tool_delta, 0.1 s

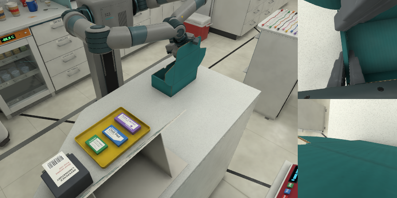R 221 621 976, 42 86 28, -61 50 -61, 0. L 186 687 1017, 31 91 -28, -70 2 -71, 9. Base. Camera 718, -1 67 74, 100 2 0

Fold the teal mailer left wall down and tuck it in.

R500501499500500500500 L500500501502500500497 B500500500
